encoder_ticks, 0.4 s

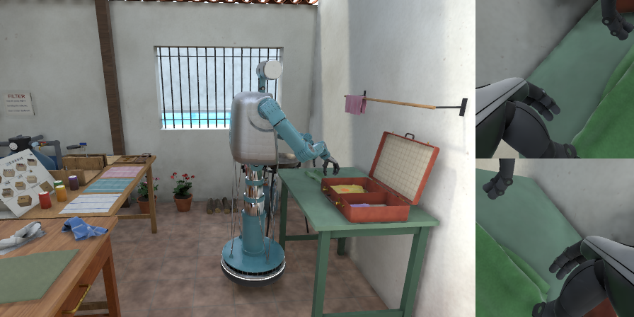R joints 41 15 -63 82 12 -63 50, 507 -37 72, 0 0 -100, 98 21 0, 51, tips 15 14 125, 21 80 126, 4 79 125. L joints 34 29 -54 92 15 -61 46, 505 154 70, 0 0 -100, -99 12 0, 50, tips 15 -14 124, 21 -80 125, 4 -79 125. Torso joints 400. Base. Camera -273 -1755 682, 9 96 -27, 100 -9 0
2516,2216,1326,2987,2181,1326,2620,51,15,14,125,21,80,126,4,79,125,2434,2382,1437,3095,2221,1350,2570,50,15,-14,124,21,-80,125,4,-79,125,400,0,0,2048

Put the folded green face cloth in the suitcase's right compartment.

2531,2277,1308,3056,2283,1366,2496,51,15,13,125,21,80,125,4,79,125,2482,2435,1405,3097,2384,1436,2380,50,15,-14,124,21,-79,125,4,-79,125,400,0,0,2048
